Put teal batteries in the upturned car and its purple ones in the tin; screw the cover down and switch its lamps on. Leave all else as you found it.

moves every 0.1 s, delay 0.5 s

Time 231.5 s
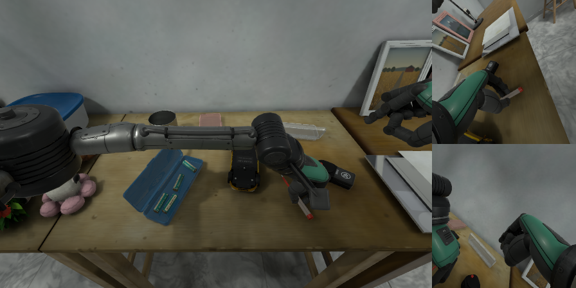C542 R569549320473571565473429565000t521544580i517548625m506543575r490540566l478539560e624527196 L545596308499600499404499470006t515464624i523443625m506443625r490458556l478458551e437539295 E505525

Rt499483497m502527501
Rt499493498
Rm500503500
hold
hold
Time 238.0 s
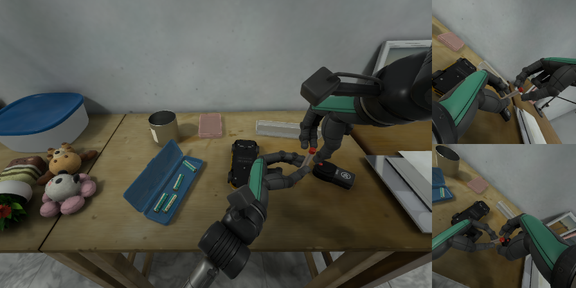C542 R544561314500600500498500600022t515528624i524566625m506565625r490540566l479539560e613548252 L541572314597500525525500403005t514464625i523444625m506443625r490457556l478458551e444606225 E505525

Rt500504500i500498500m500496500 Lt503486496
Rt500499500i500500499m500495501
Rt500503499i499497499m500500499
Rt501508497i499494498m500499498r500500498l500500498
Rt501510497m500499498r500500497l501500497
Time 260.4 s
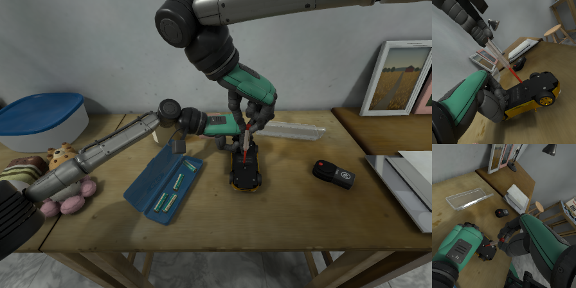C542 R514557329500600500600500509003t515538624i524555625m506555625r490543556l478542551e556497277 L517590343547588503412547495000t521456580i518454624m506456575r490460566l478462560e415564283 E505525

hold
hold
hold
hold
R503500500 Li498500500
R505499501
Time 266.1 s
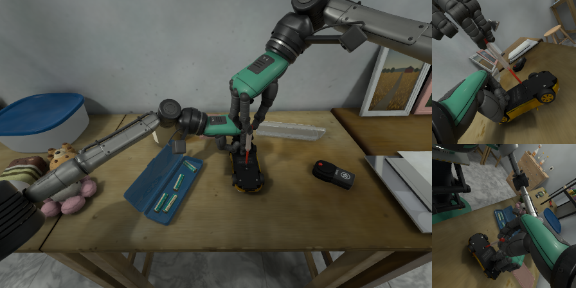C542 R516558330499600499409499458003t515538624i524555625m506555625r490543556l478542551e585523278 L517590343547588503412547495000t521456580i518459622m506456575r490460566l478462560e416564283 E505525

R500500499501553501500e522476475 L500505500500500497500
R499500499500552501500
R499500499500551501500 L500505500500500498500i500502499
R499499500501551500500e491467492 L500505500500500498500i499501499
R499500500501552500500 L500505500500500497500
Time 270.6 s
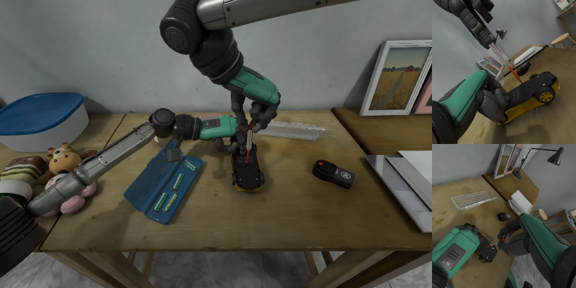C542 R516558330501600500598498519003t515538624i524555625m506555625r490543556l478542551e557494275 L517590343559581504419559495000t521456580i518458622m506456575r490460566l478462560e415569280 E505525

R500502500500462500500
R500503500500462500500e533498488 Li501506497
R501503500499462500500
R501503499499464500500 Li501507497
R500502500500476500500
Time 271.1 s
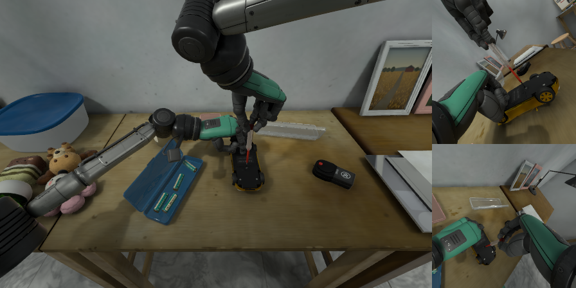C542 R516558330501600501584498554003t515538624i524555625m506555625r490543556l478542551e564492273 L517590343559581504419559495000t521456580i518458622m506456575r490460566l478462560e415569280 E505525

R500502500500489500500
hold
hold
Li501506497
Li501505497
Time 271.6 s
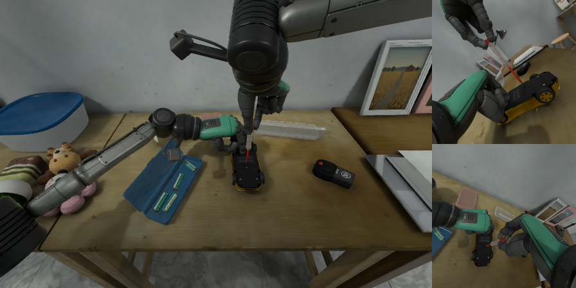C542 R516557330501600501536498593003t515538624i524555625m506555624r490543556l478542551e580492268 L517590343559581504419559495000t521456580i518459622m506456575r490460566l478462560e415569280 E505525

hold
hold
R501503500500486500500e512503495
R501503500500471500500 Li501507497
R502503500499463500500
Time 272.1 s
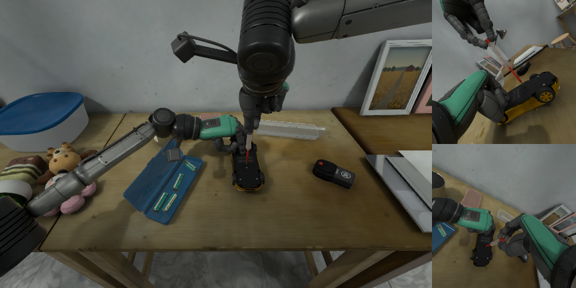C542 R516557330501600502532498595003t515538624i524555625m506555624r490543556l478542551e583493267 L517590343559581504419559495000t521456580i519459622m506456575r490460566l478462560e415569280 E505525

R502503501499462500500e530517490
R501503501500462500500 Li501505497
R501503501500462500500
R501503501500462501500 Li501504498
R502502501500464501500 Li500504498
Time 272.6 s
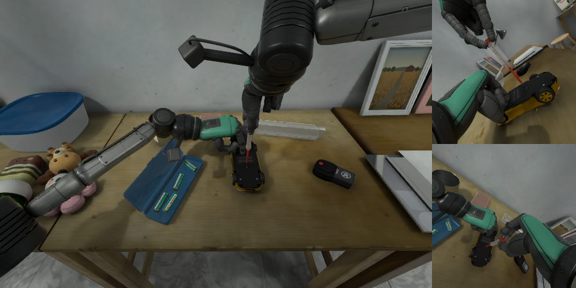C542 R516557330501600502508498600003t515538624i524555625m506555624r490543556l478542551e588494265 L517590342559581504419559495000t521456580i518459622m506456575r490460566l478462560e415569280 E505525

R501502501500476501500e507513500 Li500505498
Li499503499
Li500503498
Li500503498
Li499502498
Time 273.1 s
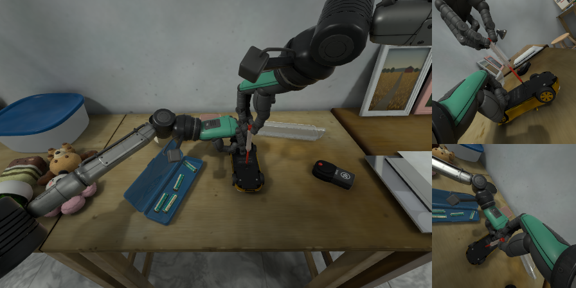C542 R516558330500600501446499584003t515538624i524555625m506555624r490543556l478542551e600504261 L517590343559581504419559495000t521456580i519459622m506456575r490460566l478462560e415570280 E505525

Li498500499
R500501500500502500500
R500499500500506500500 Li498500500
R500498500499518500500 Li498500500
R499498500499533500500 Li498501500
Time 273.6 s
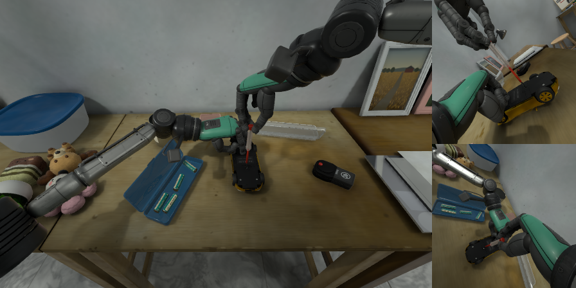C542 R517558330499600502434498576003t515538624i524555625m506555625r490543556l478542551e602507261 L517590343559581504419559495000t521456580i518458622m506456575r490460566l478462560e415569280 E505525

R499499500500544499500e477471503 Li499502499
R499499500500549499500 Li500503499
R499500501500550499500 Li500504498
R499500501501550500500e458479514
R499500501501550499500 Li500505498
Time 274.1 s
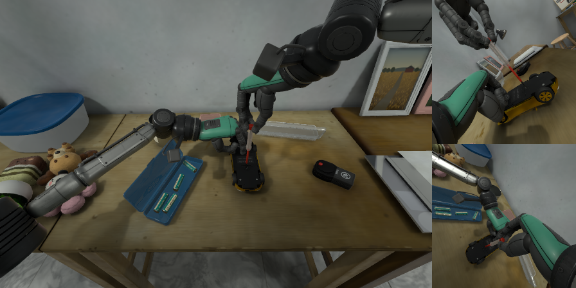C542 R517557330499600501448499585003t515537624i524555625m506555625r490543556l478542551e601505261 L517590343559581504419559495000t521456580i518457622m506456575r490460566l478462560e415569280 E505525

R499499501500550499500e451487515
R499501501499550499500
R499501501499549500500e453499514
R499501500499549500500 Li500503498
R499500501500550499500
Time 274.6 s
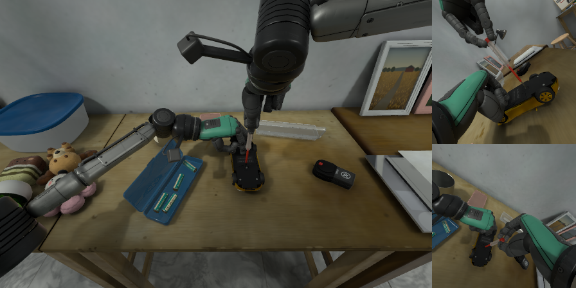C542 R516557330500600502529498596003t515537624i524555625m506555625r490543556l478542551e586493265 L517590342559581504419559495000t521456580i518458622m506456575r490460566l478462560e415569280 E505525

R499501501500539499500
R499501500500521499500
R501500500499506500500
R501500500
hold
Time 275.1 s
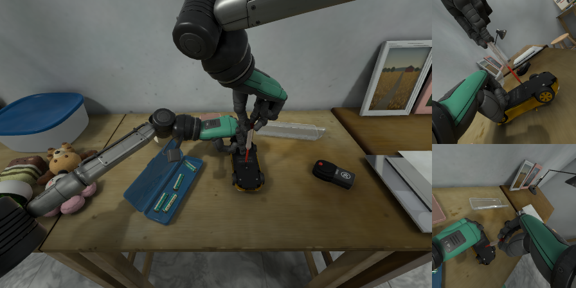C542 R516557330501600501592499540003t515537624i524555625m506555625r490543556l478542551e564491272 L517590343559581504419559495000t521456580i518458622m506456575r490460566l478462560e415569280 E505525

Li500504498
hold
Li501505498
R499501501501500498500
hold
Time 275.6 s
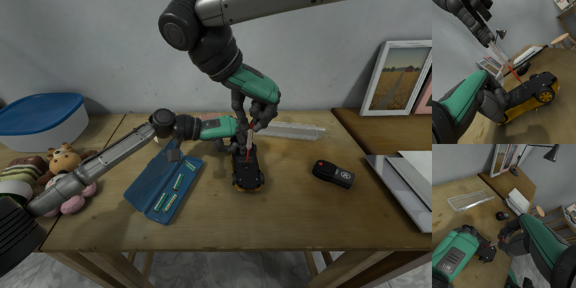C542 R516557330502600500599498514003t515537624i524555625m506555625r490543556l478542551e556494276 L517590343559581504419559495000t521456580i518458622m506456575r490460566l478462560e415569280 E505525

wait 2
R501500500
R501500499 Li500504498
hold
Li500503498
hold
